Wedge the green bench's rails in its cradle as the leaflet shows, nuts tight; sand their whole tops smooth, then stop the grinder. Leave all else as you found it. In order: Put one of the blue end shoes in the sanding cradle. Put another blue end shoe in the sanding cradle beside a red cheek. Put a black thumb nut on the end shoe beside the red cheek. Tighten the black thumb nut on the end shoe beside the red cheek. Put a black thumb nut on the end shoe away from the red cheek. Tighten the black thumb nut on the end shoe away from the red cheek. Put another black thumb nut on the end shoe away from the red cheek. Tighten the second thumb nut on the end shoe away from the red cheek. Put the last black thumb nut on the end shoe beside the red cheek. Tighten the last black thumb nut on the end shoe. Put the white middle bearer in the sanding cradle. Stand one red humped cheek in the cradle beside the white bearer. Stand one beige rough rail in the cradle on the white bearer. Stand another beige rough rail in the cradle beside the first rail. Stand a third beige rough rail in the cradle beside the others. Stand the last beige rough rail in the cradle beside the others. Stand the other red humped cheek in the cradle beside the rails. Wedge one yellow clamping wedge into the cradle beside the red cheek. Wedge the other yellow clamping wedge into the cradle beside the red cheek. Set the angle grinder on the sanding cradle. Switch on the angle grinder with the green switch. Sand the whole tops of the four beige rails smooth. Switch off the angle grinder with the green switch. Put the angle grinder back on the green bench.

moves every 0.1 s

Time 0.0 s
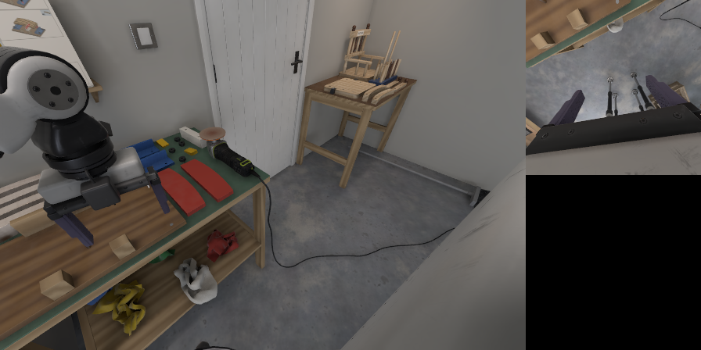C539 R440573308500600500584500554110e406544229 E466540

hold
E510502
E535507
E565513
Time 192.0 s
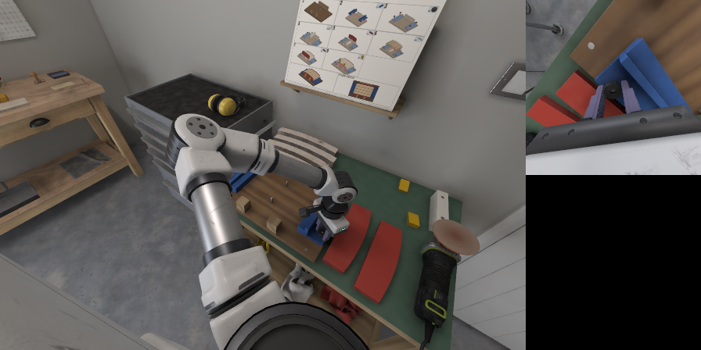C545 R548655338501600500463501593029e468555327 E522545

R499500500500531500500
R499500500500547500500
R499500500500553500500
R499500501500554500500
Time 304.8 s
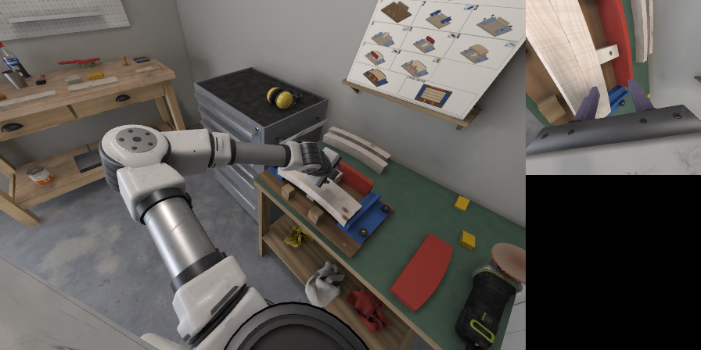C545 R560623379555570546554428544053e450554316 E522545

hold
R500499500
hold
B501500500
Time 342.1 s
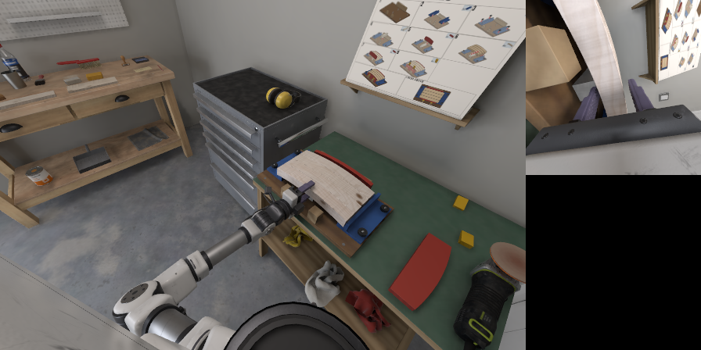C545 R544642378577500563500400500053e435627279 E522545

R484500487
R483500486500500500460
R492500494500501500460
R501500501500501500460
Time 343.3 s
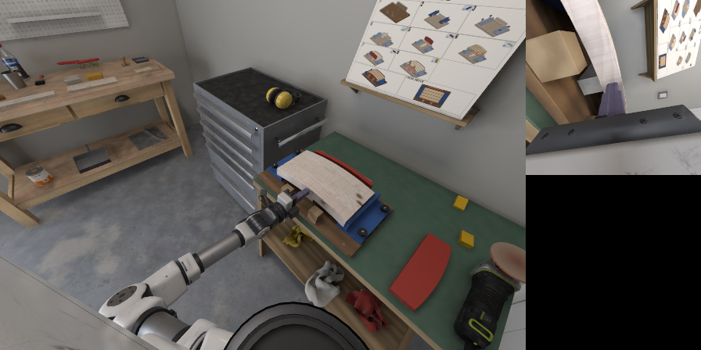C545 R539642375578500563500400500000e431622276 E522545

hold
hold
hold
R500501500
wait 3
R501500501
R503500502
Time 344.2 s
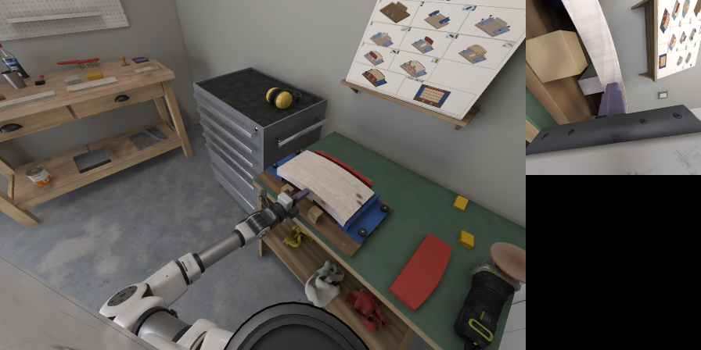C544 R540643375578500563500400500000e431623276 E522545

R504500503
R506500504
R506500504
R506500504
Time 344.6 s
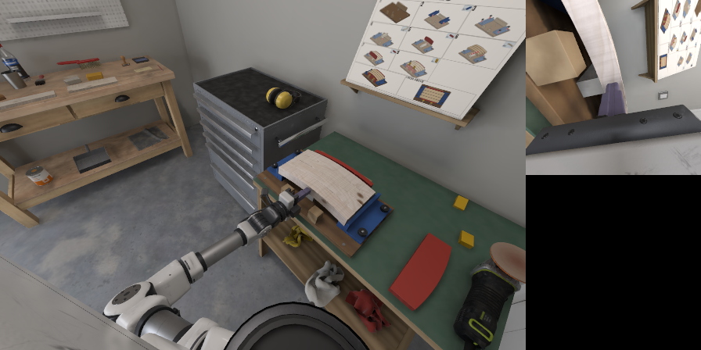C544 R541643377578500563500400499000e432624277 E522545

R506500504
R506500504
R505500503
R504500502
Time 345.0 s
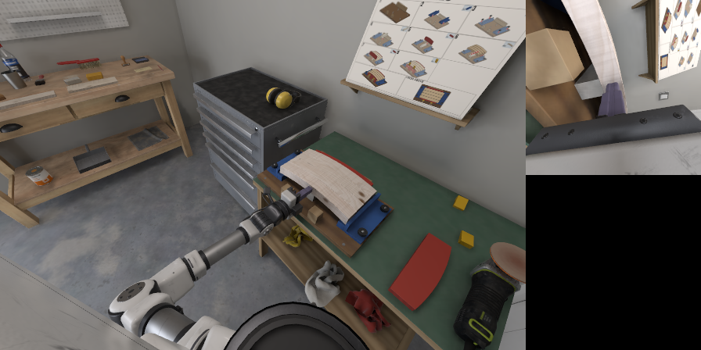C544 R543642378578500563500400500000e434625279 E522545

R503500502
hold
hold
R503500502
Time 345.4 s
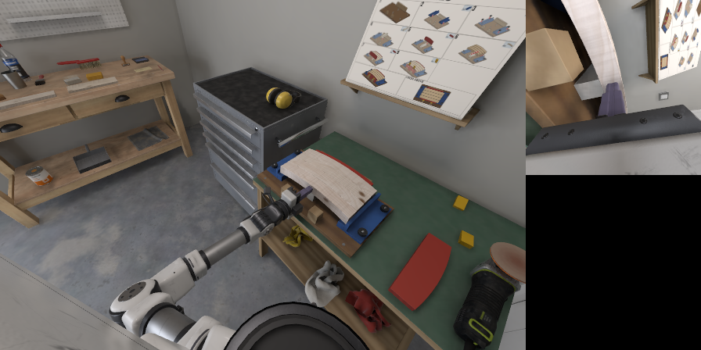C544 R543642378578500563500400500000e434625279 E522545

hold
R503500502
R503500502
hold
R503500503
R504500503
hold
R505500504
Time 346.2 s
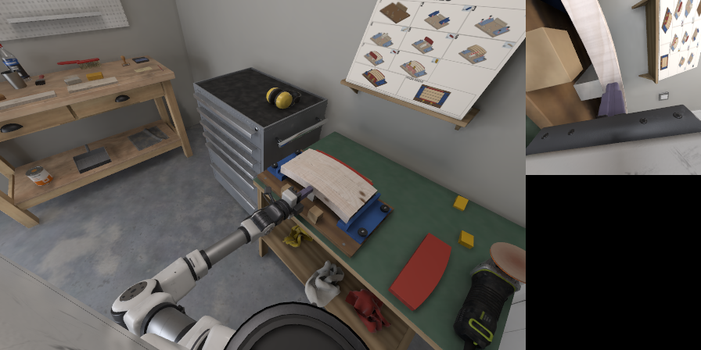C544 R544642379578500563500400500000e434626279 E522545

hold
R505500505
R505500505
hold
R506500506
hold
R500501501
hold
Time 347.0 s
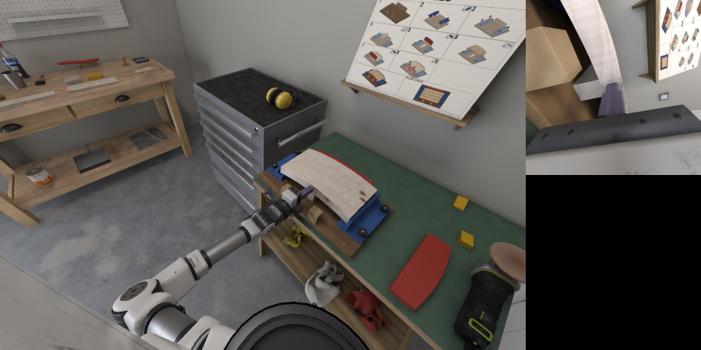C544 R543642379578500563500400500000e434626279 E522545

R501501501500500500500
hold
hold
hold
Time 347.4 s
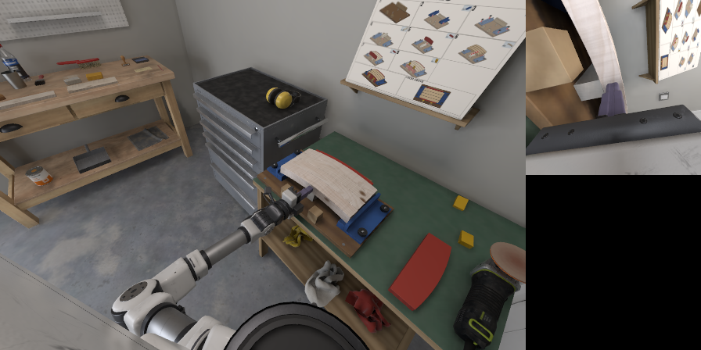C544 R543643379578500563500400500000e434626279 E522545

R489493491
R477485481
R475478476501502505500
R482475476501504510500
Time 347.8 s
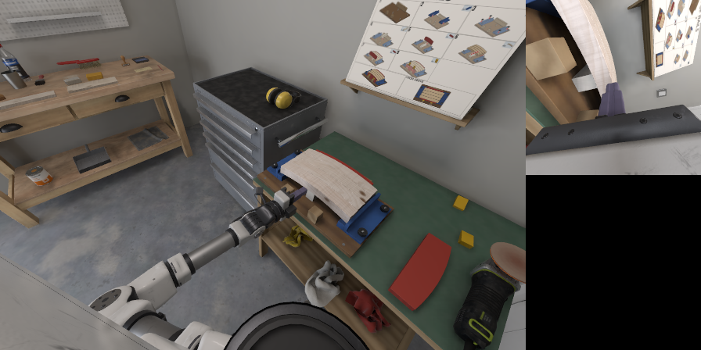C544 R535636371579503562505400499000e427617273 E522545

R496480474501506514500
R510487471502508516500
R521495471502509516500
R527501473501509516500
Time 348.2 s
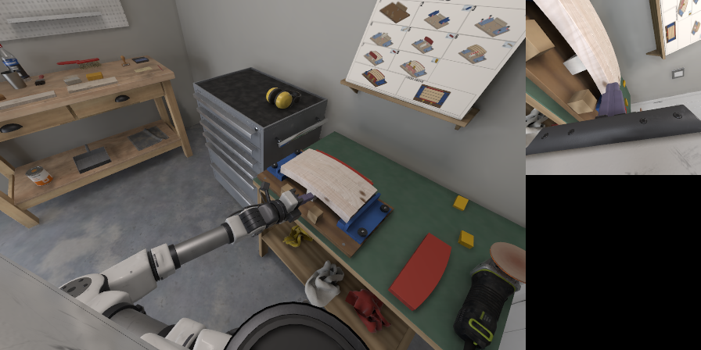C544 R540631359583521553528404495000e421602274 E522545

R530504474501509516500
R532506474501510516540
R532506474501510516540
R532506474501510516540e513482537
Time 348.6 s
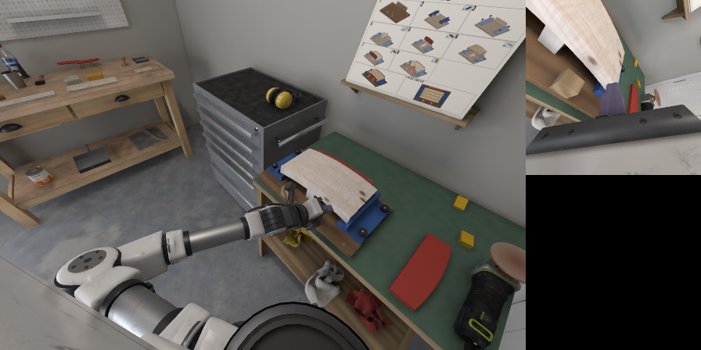C545 R554633347582540541549413487000e424597284 E522545

R532507474501511516540e517480541
R533507474501511516540e524481545
R533506473501511516540
R533506472501510516540
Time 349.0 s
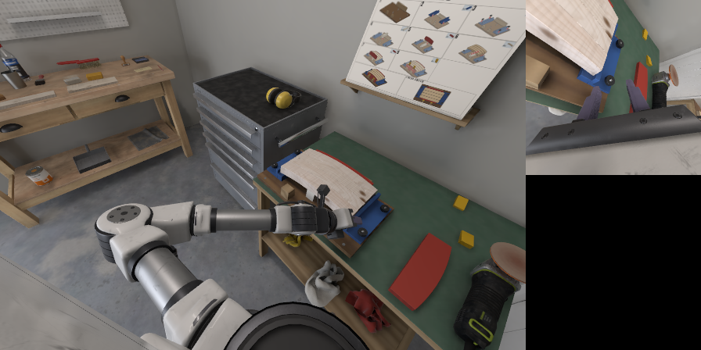C545 R568636335576559529565428476052e433589303 E522545

R533506472500510516540
R534506472500511515532
R533507472501511515500
R532506472501510516500
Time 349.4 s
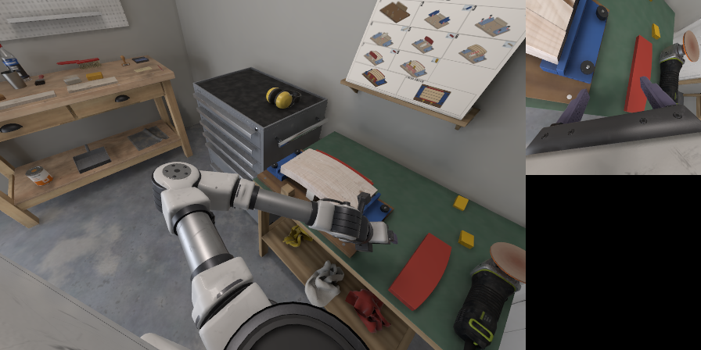C545 R583639323564575519575445464092e454579323 E522545

R532506473500510516500
R532506474501511516500
R531505474501511515500
R530505474500511515500
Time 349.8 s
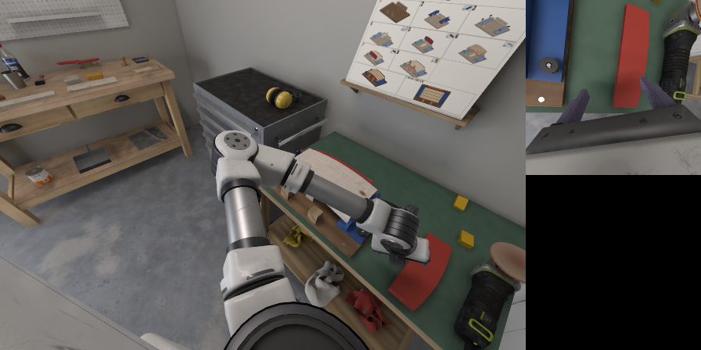C545 R596642311547588511580464451092e483569335 E522545

R529505475500511516500
R529505476500511516500
R530506479500511515500
R530507483500511515500
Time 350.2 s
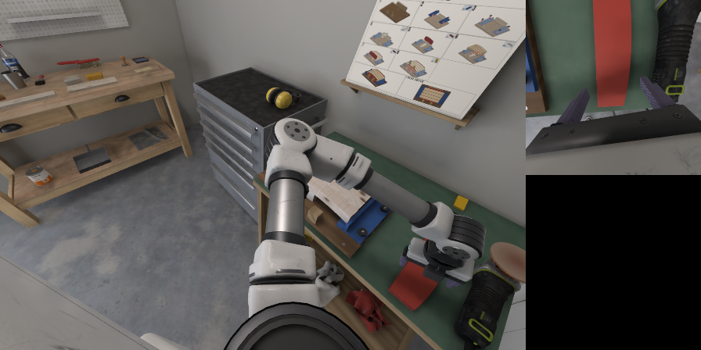C545 R607644302529596506577480440092e512563337 E522545

R529510492500512515500
R527512503499512514500
R521514515498512514500
R515515523498511513500
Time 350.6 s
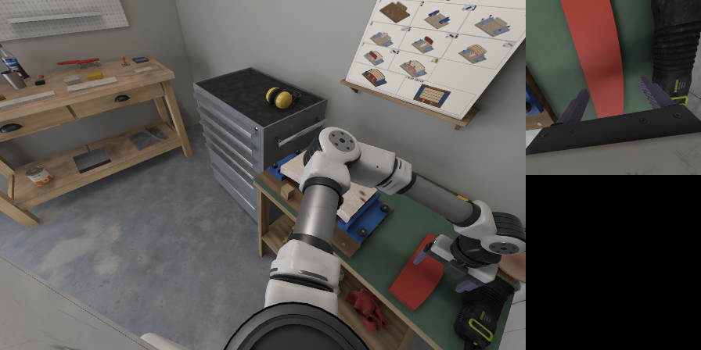C545 R620649304505600500566497425092e533566333 E522545

R511521525499507508500
R509523521500503503500
R505516513
hold
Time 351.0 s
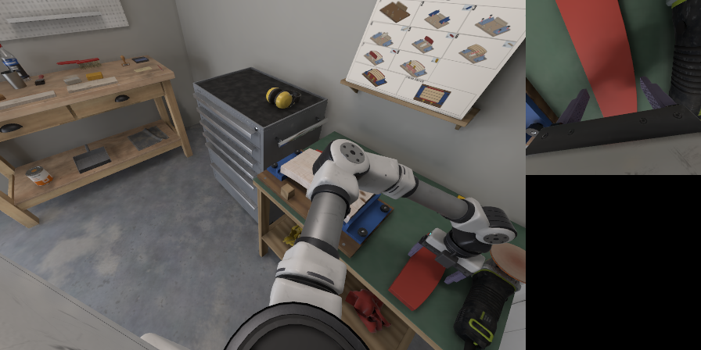C545 R623657311500600500563500422092e538572331 E522545

hold
hold
R501507500
R501515501
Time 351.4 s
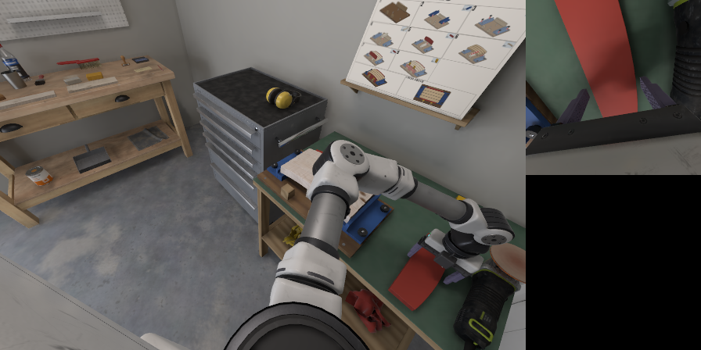C545 R623658311500600500563500422092e539573331 E522545

R501516501
R500511501
R500506500
R500502499
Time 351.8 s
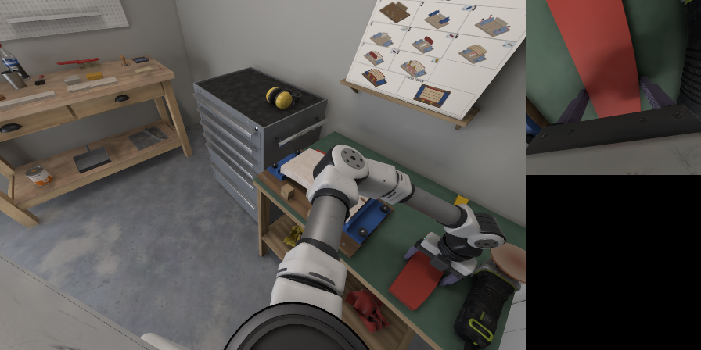C545 R623663311500600500563500422092e539575331 E522545

hold
R500500500499500500460
R500500500499500500460
R500500500500500500460
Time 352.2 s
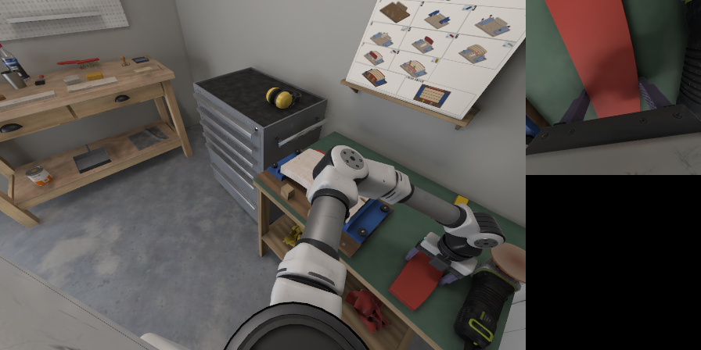C545 R623663311500600499563499422083e539576331 E522545

R500500500500500500460
R500500500500500500490
R500499500500500500490
R500499500500500500490
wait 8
R500483500501498498500
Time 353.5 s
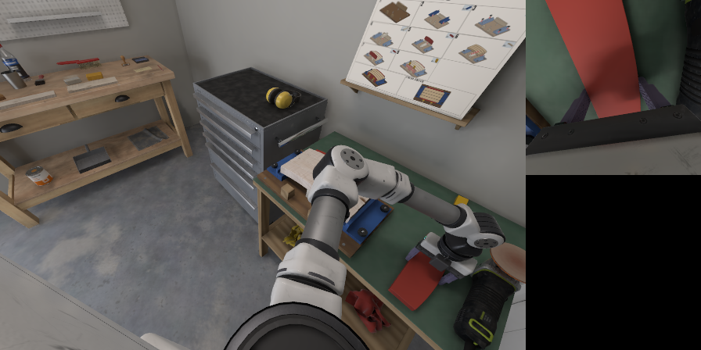C545 R623663311500600499563499422083e539576331 E522545

R501466500501496496500
R502459500501493492500
R503460500502490488500
R501461503502488486500
